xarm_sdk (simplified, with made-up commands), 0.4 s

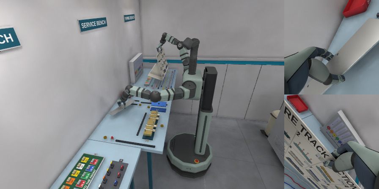R 420 -484 385, -25 0 -97, 97 0 -25, 0, tips 13 31 104, 18 41 105, 3 42 105, -11 41 102. L 666 261 57, -1 -4 -100, -91 42 0, 52, tips 13 -7 104, 20 -72 105, 6 -72 105, -8 -34 48. Base. Camera 126 1380 842, 25 -84 -48, -96 -26 -6
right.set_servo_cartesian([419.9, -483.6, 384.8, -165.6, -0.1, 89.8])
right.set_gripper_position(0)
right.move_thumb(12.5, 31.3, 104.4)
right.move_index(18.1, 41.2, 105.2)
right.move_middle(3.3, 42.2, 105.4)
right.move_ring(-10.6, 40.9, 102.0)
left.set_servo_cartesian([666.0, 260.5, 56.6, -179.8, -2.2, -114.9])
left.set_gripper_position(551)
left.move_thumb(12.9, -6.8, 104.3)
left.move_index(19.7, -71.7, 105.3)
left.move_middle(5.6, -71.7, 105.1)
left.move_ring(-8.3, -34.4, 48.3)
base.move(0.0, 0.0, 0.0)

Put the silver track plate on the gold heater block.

right.set_servo_cartesian([418.7, -481.3, 386.5, -165.6, 0.0, 89.8])
right.move_thumb(14.6, 55.1, 93.8)
right.move_index(15.1, 22.5, 95.3)
right.move_middle(3.7, 39.3, 103.9)
right.move_ring(-9.8, 36.9, 100.1)
left.set_servo_cartesian([586.2, 301.8, 78.2, -180.1, -2.0, -108.6])
left.set_gripper_position(398)
left.move_thumb(14.6, -33.1, 99.9)
left.move_index(18.7, -57.1, 103.7)
left.move_middle(5.2, -57.3, 102.2)
left.move_ring(-8.3, -35.3, 47.5)
base.move(0.0, 0.1, 0.0)
